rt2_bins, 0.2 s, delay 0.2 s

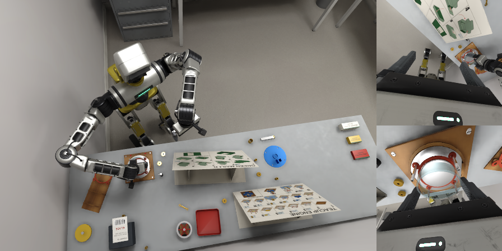R 354 -262 62, -30 17 -94, -50 -86 0, 99. L 450 18 363, 0 0 -100, 0 -100 0, 110. Base. Camera 717 -204 1329, -27 24 -93, 63 78 2

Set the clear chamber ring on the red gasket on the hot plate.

0 128 128 124 128 128 128 40 128 128 128 128 128 128 0 128 128 128
